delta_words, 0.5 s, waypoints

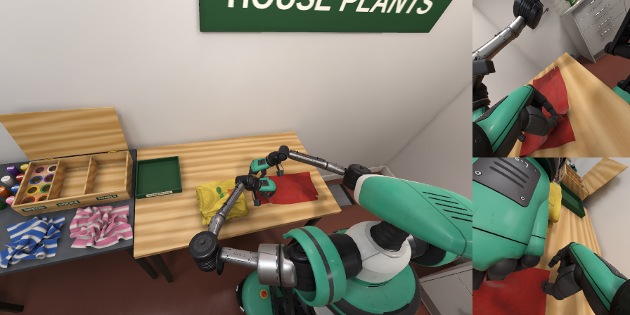R 201 943 657, 4 100 1, -100 4 2, 18, tips 15 24 125, 15 70 126, 6 44 74, -10 41 66, -21 39 60. L 253 927 540, 20 98 7, -93 21 -30, 0, tips 15 -39 123, 17 -53 124, 7 -45 63, -10 -43 56, -22 -42 51. Base. Camera 971, 8 76 64, 99 -10 0

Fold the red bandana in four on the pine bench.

R down 14 cw 3 tipright 1 open 1t500500500i500500500m500500500r500500499l501500500 L down 2 tipaway 1 tipright 2t501490496i501509496m500500500r500501501l500500500 B500500500
